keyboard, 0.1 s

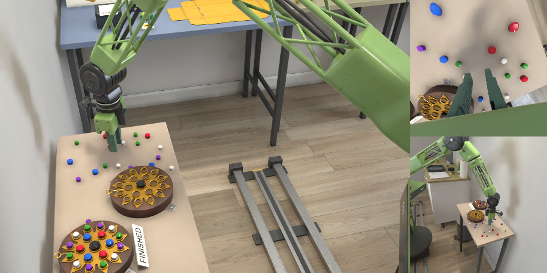R -253 798 947, 0 100 -1, 16 1 99, 27. Camera 839, 0 63 78, 100 0 0

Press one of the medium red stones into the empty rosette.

> a7 f5 w11 q1
